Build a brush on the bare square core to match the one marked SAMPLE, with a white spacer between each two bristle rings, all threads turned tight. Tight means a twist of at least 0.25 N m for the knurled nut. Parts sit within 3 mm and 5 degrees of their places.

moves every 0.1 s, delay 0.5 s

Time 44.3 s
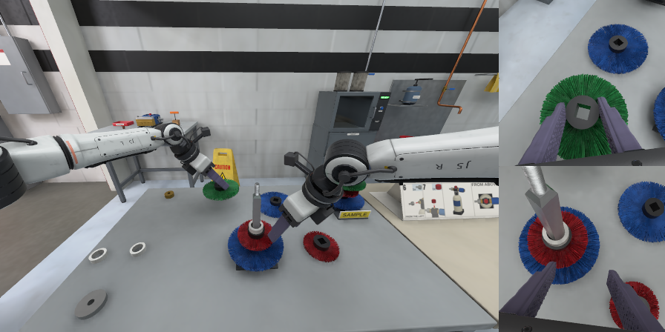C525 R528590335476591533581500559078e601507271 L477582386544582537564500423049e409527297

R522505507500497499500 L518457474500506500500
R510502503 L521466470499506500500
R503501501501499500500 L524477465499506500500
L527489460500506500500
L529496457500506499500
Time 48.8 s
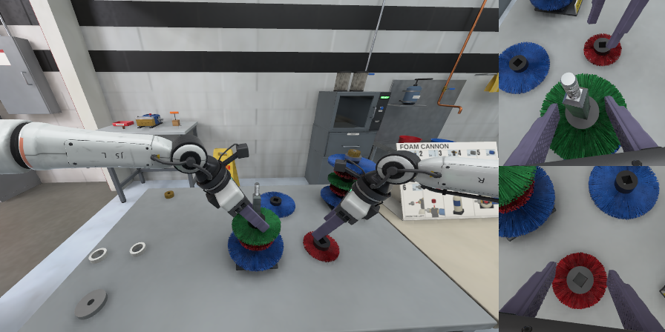C525 R557598344470591528570500572078e618523264 L508584340552582524541500409070e406515291

L448508499500489500500
L447510501500487501500
L446511501499487501500
L446511501499487500500
L446512501500487500500
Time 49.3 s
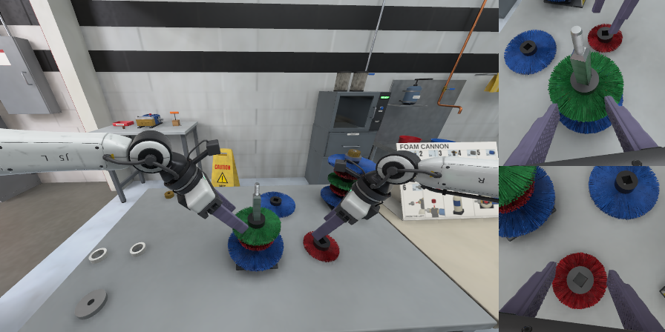C525 R557598344470591528570500572078e618523264 L491580335551582527547500412070e392516282

L446511501500487501500
L446511501500487501500
L446511501500487501500
L445511501499487501500
L445511501499487501500
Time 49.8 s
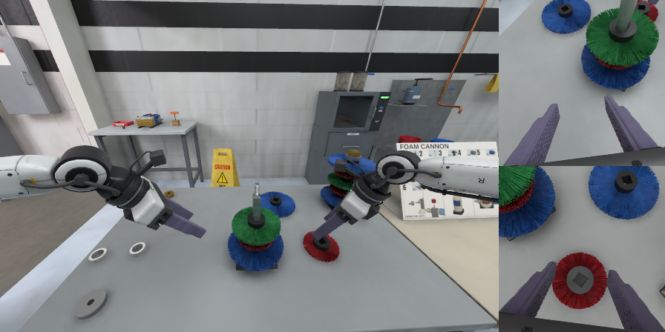C525 R557598344470591528570500572078e618523264 L459586336543582538567499426070e371529260

L445511500500487501500
L446511500500487500500
L446511500500487500500
L446510500500487501500
L449510500500487501500e501514482
